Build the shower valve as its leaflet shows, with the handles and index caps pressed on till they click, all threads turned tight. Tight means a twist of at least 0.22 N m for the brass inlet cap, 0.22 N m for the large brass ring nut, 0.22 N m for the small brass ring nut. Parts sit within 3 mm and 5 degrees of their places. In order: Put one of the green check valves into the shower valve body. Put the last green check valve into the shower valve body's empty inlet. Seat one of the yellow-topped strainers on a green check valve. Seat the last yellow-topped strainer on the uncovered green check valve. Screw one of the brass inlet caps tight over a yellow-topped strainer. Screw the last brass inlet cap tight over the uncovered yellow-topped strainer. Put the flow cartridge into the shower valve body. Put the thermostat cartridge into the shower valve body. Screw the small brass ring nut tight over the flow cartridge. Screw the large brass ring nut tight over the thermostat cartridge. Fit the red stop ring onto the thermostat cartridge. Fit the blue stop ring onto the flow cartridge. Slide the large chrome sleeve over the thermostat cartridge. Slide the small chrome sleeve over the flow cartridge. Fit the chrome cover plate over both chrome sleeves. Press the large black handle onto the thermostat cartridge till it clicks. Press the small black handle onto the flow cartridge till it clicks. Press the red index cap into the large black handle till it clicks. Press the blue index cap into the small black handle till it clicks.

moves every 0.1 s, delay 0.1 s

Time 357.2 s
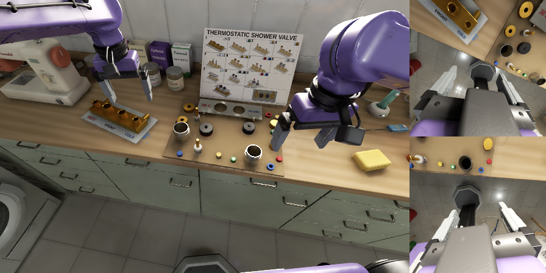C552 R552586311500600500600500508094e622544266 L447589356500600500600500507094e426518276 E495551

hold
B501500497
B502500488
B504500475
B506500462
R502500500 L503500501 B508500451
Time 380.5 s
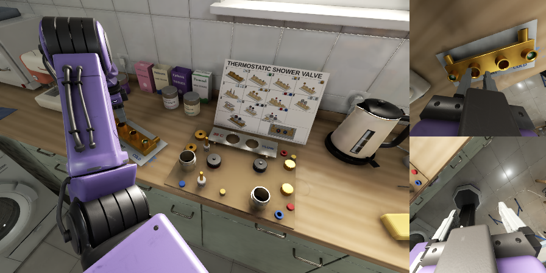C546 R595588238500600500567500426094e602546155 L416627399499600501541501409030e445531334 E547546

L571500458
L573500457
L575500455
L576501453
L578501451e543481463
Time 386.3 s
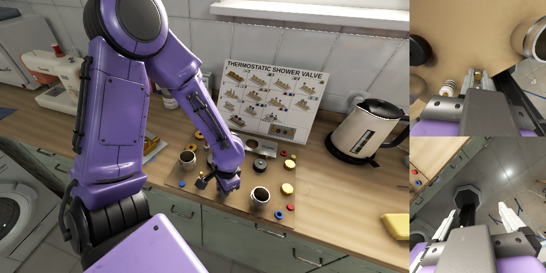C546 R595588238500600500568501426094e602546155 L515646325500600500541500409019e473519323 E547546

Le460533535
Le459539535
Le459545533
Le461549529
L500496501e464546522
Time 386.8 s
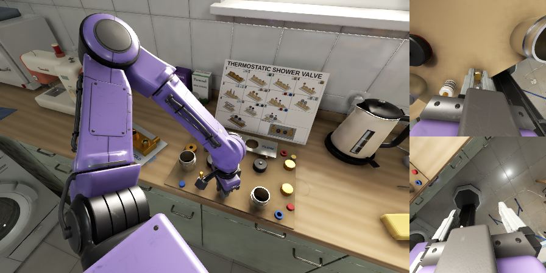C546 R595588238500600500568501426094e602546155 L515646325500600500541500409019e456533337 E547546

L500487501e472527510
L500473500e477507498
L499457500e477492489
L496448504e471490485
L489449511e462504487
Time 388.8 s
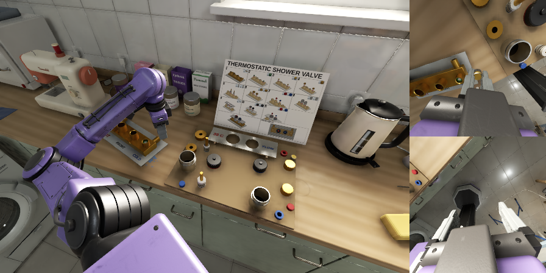C546 R595588238500600500567500426094e602546155 L457624374501600499541499409018e404598317 E547546

L426500544
L428500542
L430499541e503495508
L432499540
L434499538
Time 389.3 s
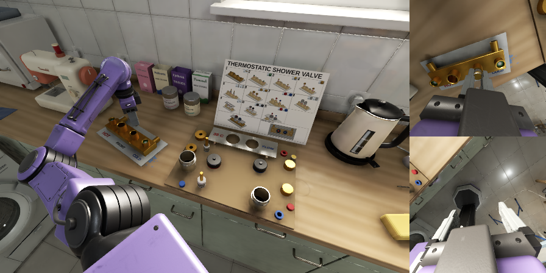C546 R595588238500600500568500426094e602546155 L427624392501600499541499409018e403596316 E547546

L436500536
L441500534
L445501532
L455506527
L465514521
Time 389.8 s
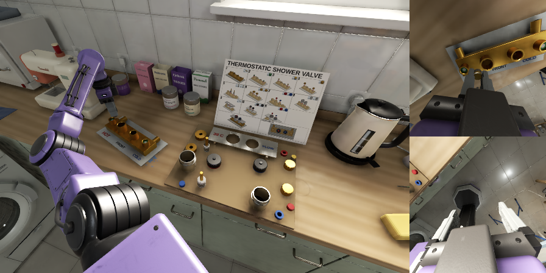C546 R595587238500600500568500426094e602546155 L401624407501600498541498409018e407591325 E547546

L478518513
L488519508
L495513504
hold
hold
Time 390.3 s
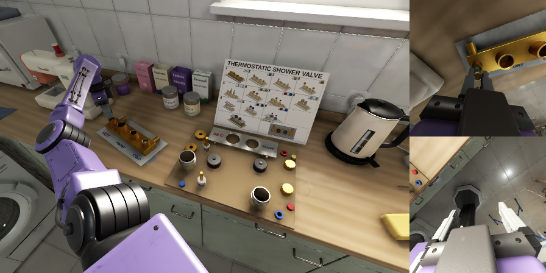C546 R595587238500600500568500426094e602546155 L394631411500600499541500409018e411586330 E547546

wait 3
L500501501
L501503501
L501506500
L501508500
L500510500
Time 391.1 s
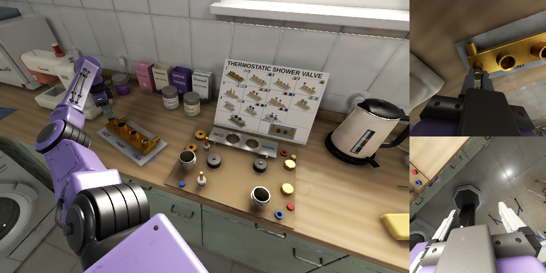C546 R595587238500600500568500426094e602546155 L394632411500600500541500409018e411587330 E547546

L499510500
hold
hold
hold
hold
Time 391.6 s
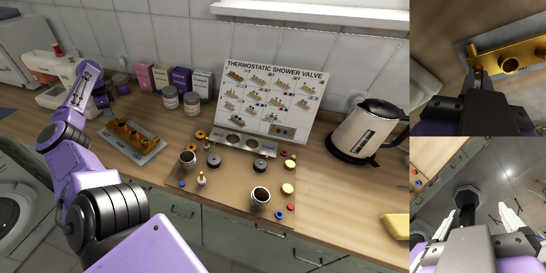C546 R595587238500600500568500426094e602546155 L394636411500600500541500409018e410587329 E547546

L501500500500500500511
hold
hold
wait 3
L500489500
L501480499
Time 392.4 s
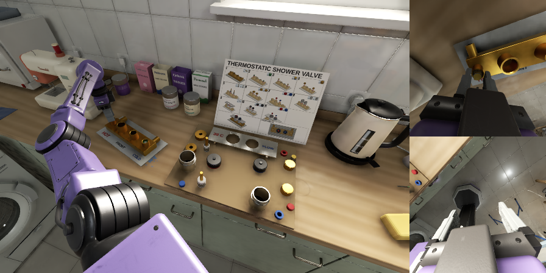C546 R595587238500600500568500426094e602546155 L394636411500600500541500409029e410587329 E547546

L506474497500499500500
L514476494500498500500e497505495
L529484489500497500500e494514490
L544492484500495500500
L560498478500493500500
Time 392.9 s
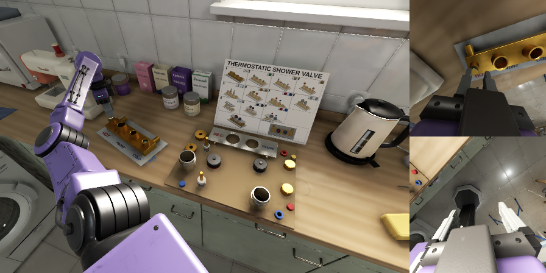C546 R595588238500600500567500426094e602546155 L398627410500600500542500409029e409588328 E547546

L571500473499492500500
L578500470499491500500
L581500469499491499500e493500491
L582500470499491499500e497497497
L582501470499491498500e501494504
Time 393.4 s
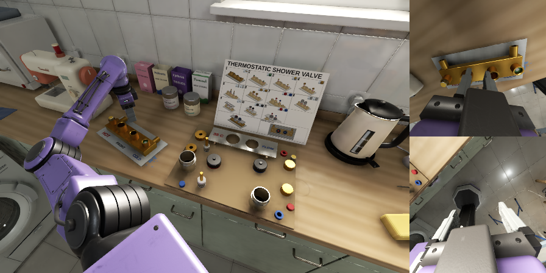C546 R595588238500600500567500426094e602546155 L426627400499600501552502415029e405593321 E547546

L582501470499491499500
L582502470499491499500
L583501470499491499500
L583501471499491499500
L583500471499491499500
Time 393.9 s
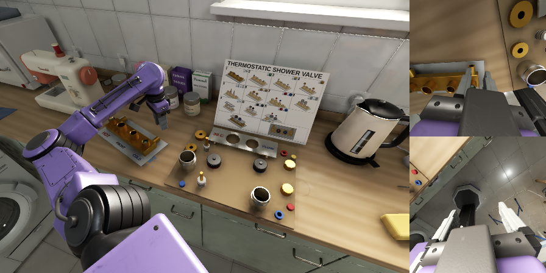C546 R595588238500600500567500426094e602546155 L460627387499600501563502422029e407588325 E547546

L583501472499491499500
L583501472499491499500
L583501472499491498500
L583500473500491498500
L583500474500491499500
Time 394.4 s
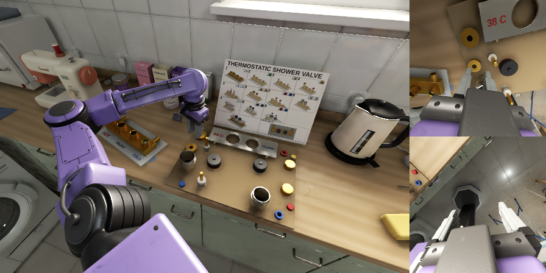C546 R595588238500600500567500426094e602546155 L494627376499600500573501431029e420575339 E547546

L583500475500491499500
L584501475500491499500
L584501476500491499500
L585500477500491499500e579479507
L585500479500490499500e580487501
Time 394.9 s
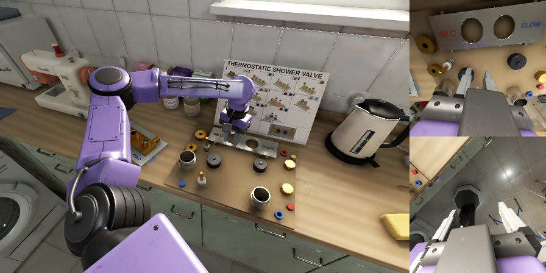C546 R595588238500600500567500426094e602546155 L529627365499600500581501441029e448560349 E547546

L585500480500490498500
L586501483500491498500
L586501486500491498500
L584502493501491499500e583513473
L579506500501492499500
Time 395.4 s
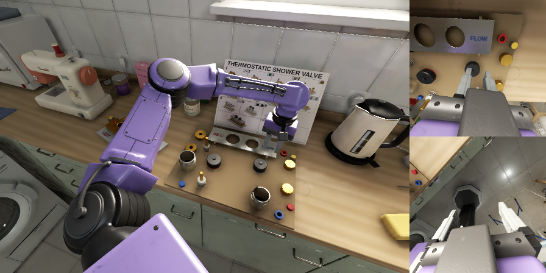C546 R595588238500600500567500426094e602546155 L564627358499600499588501453029e483556346 E547546

L563517510501493499500
L544528518501495498500
L524530518501496498500
L511526513
L504516507
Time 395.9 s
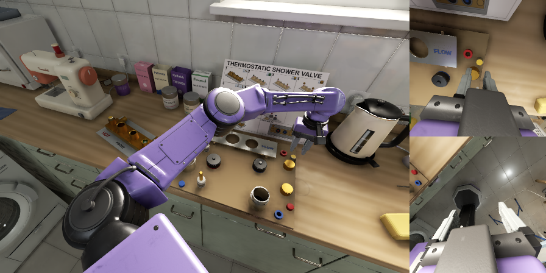C546 R595588238500600500568500426094e602546155 L587634361499600499592501461029e510568333 E547546

hold
hold
hold
hold
hold
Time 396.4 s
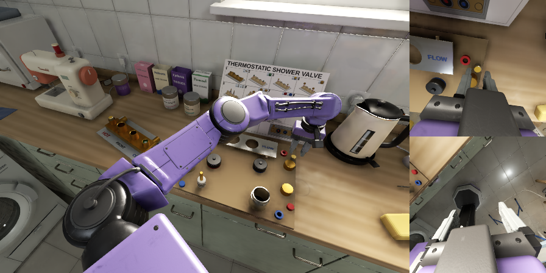C546 R595588238500600500568500426094e602546155 L589638363500600500593500462029e512571331 E547546

L500501500
L500504500
L500511500
L499517500
L499519500
L500518500
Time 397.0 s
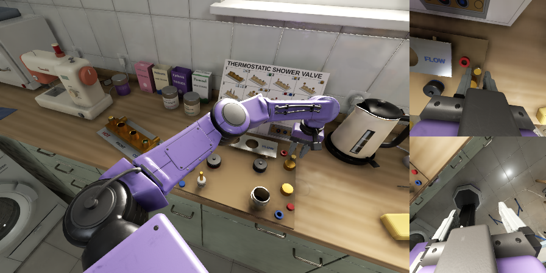C546 R595588238500600500567500426094e602546155 L589642363500600500593500462029e512572331 E547546

L500512500
hold
hold
hold
L499500500500500500480
hold
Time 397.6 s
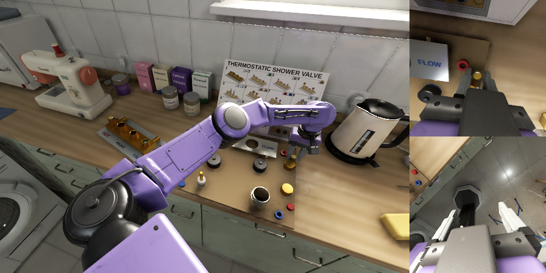C546 R595588238500600500567500426094e602546155 L589646363500600500593500462029e513575331 E547546

hold
hold
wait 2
L500489500
L499477500
L494458501e487478510
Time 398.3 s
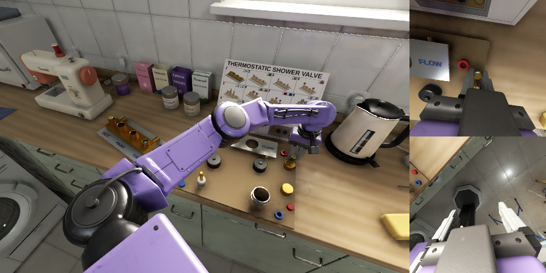C546 R595588238500600500568500426094e602546155 L589644363500600500593500462018e512574331 E547546

L485446501
L469446503
L452456504
L435474506
L423487507e421479530
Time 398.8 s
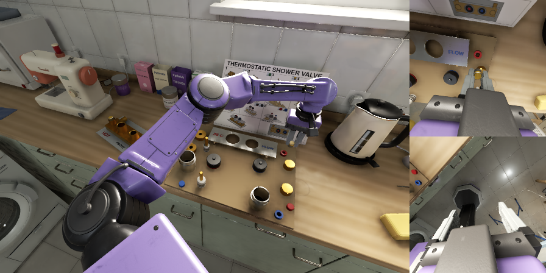C546 R595588238500600500568501426094e602546155 L578625364501600501593500462018e500561339 E547546

L416496507e415489525
L413500507e414497518
L413501506e415502510
L413501506e416508503
L413500506e417515496
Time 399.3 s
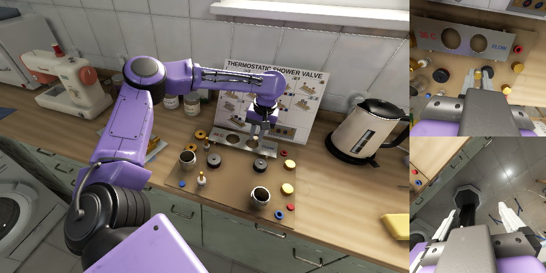C546 R595588238500600500568501426094e602546155 L544623367501600501593499462018e466555349 E547546

L413501507e418523489
L413501507e420531482
L414501507e425540476
L414501507
L414501507
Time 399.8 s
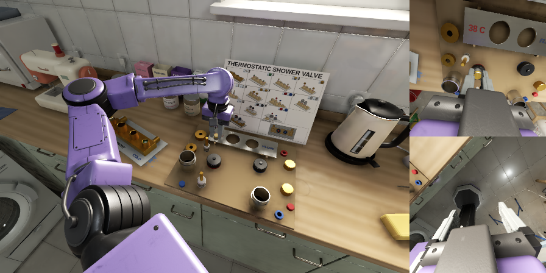C546 R595588238500600500568501426094e602546155 L508623371501600501593499462018e431565344 E547546

L414501507
L414501507
L413501507
L413501507
L415502507
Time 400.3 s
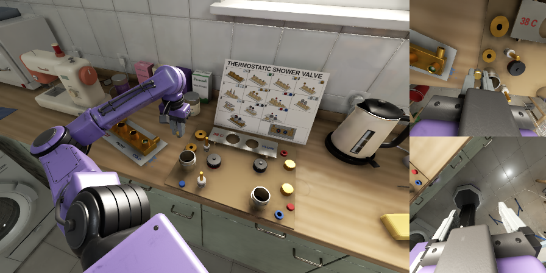C546 R595588238500600500567501426094e602546155 L472623374502600500593499462018e408589327 E547546

L420503507e480517461
L432509506e484510467
L446516504e487504473
L465520503e493507481
L480520502
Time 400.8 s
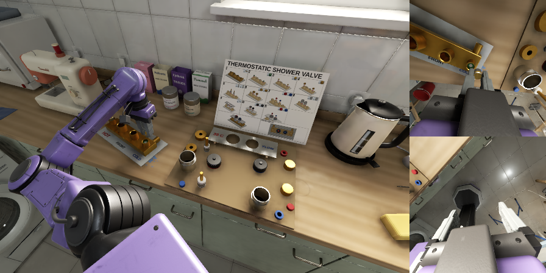C546 R595588238500600500568500426094e602546155 L443626376501600500593499462018e400598311 E547546

L492514501
hold
hold
hold
hold
L499502499
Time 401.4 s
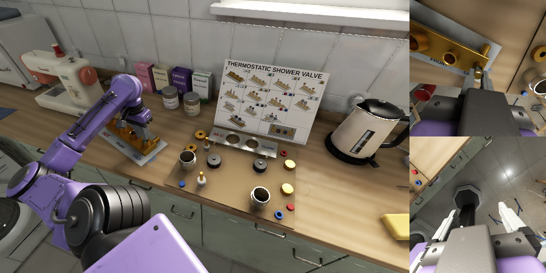C546 R595588238500600500567500426094e602546155 L440631377500600500593500462018e399601308 E547546

L499503499
L499506499
L500509500
L500510500
L501510500
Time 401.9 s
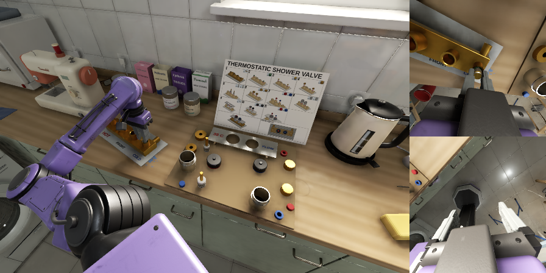C546 R595588238500600500568500426094e602546155 L440633377500600500593500462018e399602307 E547546

hold
L500504500
hold
hold
hold
L500500500500500500511
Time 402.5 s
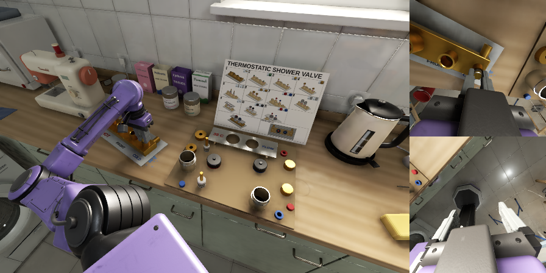C546 R595588238500600500567500426094e602546155 L440635377500600500593500462018e400603306 E547546

hold
hold
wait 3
L500492500
L501485499
L505484498
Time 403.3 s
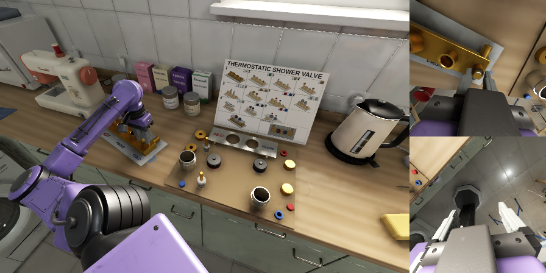C546 R595588238500600500568500426094e602546155 L440635377500600500593500462029e400603306 E547546

L512489495500500500520
L525495491e501495507
L538498486e502493510
L554499480e505490517
L566499476e507483524
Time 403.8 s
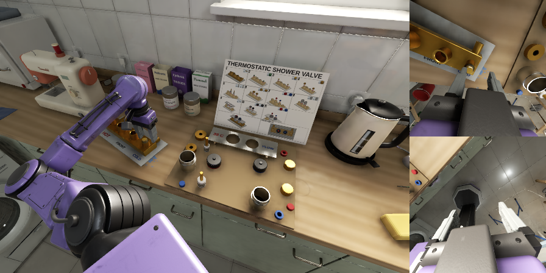C546 R595588238500600500568500426094e602546155 L447630374500600500593500462049e399599309 E547546

L573500473500499500500e512481531
L576500472
L577500471
L577500471
L577500471
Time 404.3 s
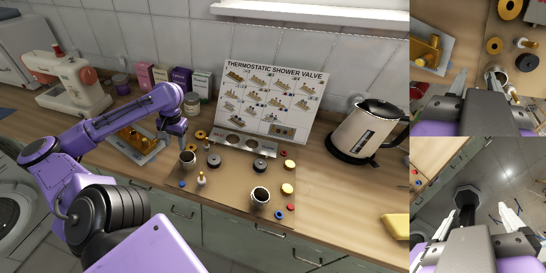C546 R595588238500600500568500426094e602546155 L476630363499600500593501463049e405590322 E547546

L577500471
L578499471500499499500
L578499471
L578499472
L578500471
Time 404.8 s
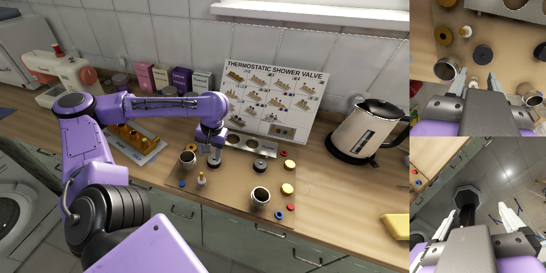C546 R595588238500600500567500426094e602546155 L508630351498600501593502464049e426571342 E547546

L578500472e580468517
L578499471500499498500e580477510
L578499471
L578499471
L576500472e576492490
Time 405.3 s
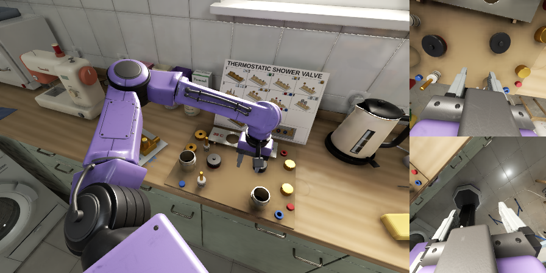C546 R595588238500600500567500426094e602546155 L540630339498600501594502465049e460556349 E547546

L571501474e570499486
L559506478
L546513484
L529517490
L516517495
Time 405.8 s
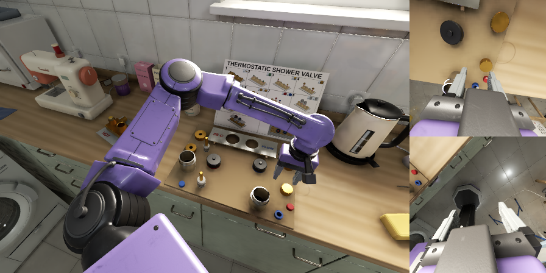C546 R595588238500600500567500426094e602546156 L567632329498600500594502465049e488555344 E547546

L506512499
hold
hold
hold
hold
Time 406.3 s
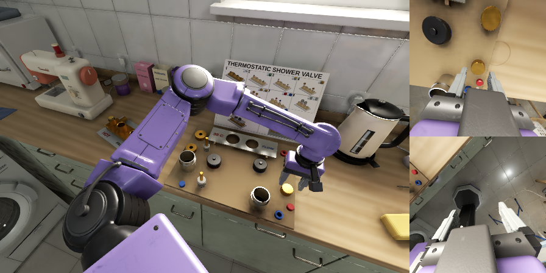C546 R595588238500600500568500426094e602546155 L571637328500600500594501465049e492558342 E547546

L501501500
L501504500
L500512500
L500519500e502512502
L500522500
L500520500
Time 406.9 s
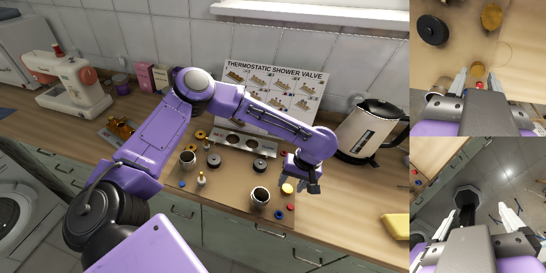C546 R595588238500600500568500426094e602546155 L571641328500600500594500465049e493559343 E547546

L500518500
L500516500
L499512500
hold
L500502500
